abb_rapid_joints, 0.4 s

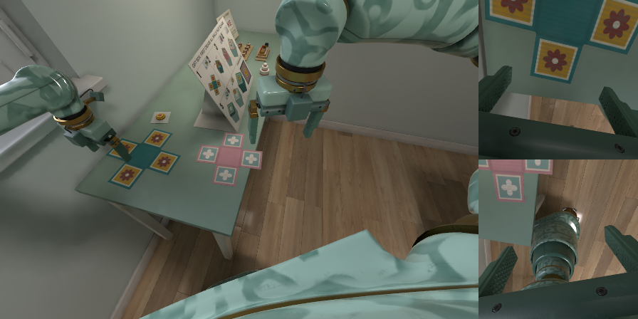R joints 112 51 -89 129 -114 114 -129, 369 -190 1061, 0 0 -100, -17 -99 0, 110. L joints 89 36 -88 76 117 -104 36, 574 237 920, -1 0 -100, -60 -80 0, 110. Torso joints 314. Base. Head -18 54. Camera 144 -23 1339, 55 -18 -81, -31 -95 0
T_ROB_R: MoveAbsJ [111.7,51.0,-89.4,128.9,-113.8,113.9,-129.4], vmax, fine, tool0;
T_ROB_R: g_MoveTo 110.0;
T_ROB_L: MoveAbsJ [89.3,35.9,-87.6,76.1,116.6,-103.9,35.9], vmax, fine, tool0;
T_ROB_L: g_MoveTo 110.0;
Set_torso [313.8];
Set_base [0.0,0.0,0.0];
Set_head [-18.3,54.4];

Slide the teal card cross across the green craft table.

T_ROB_L: MoveAbsJ [83.5,32.2,-86.9,69.2,110.3,-98.0,30.3], vmax, fine, tool0;
T_ROB_L: g_MoveTo 106.4;
Set_base [-0.1,-0.2,0.0];
